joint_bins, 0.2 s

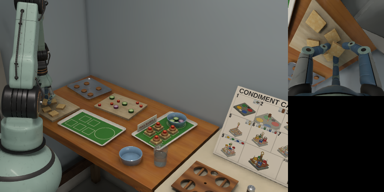R joints -45 20 125 -13 29 -45, 254 277 859, 0 1 -100, -18 98 1, 36, tips 0 -24 146, 24 13 146, -24 13 146. Torso joints 236. Base. Camera -595 -939 1663, 71 51 -48, 60 -80 3

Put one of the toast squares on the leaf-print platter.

146 116 147 126 118 121 39 128 128 128 128 128 128 128 128 128 128 128 128 128
